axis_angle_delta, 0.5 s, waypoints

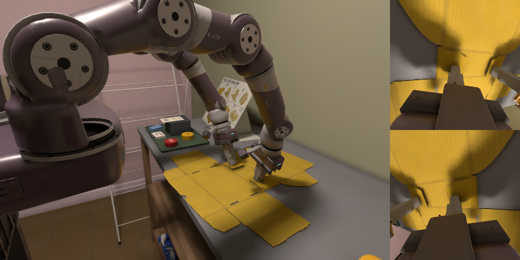R 570 -70 873, 11 35 -93, 0 -94 -35, 0. L 569 65 872, 11 -34 -94, -1 -94 34, 0. Base. Camera 59 -542 1272, 47 82 -33, 86 -51 -3

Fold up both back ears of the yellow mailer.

right position: 0.0 -1.0 1.1; rotation: -0.78 0.03 0.63 0.4
left position: -0.1 0.7 1.7; rotation: 0.09 0.09 0.99 0.5
base: 0.0 0.0 0.0
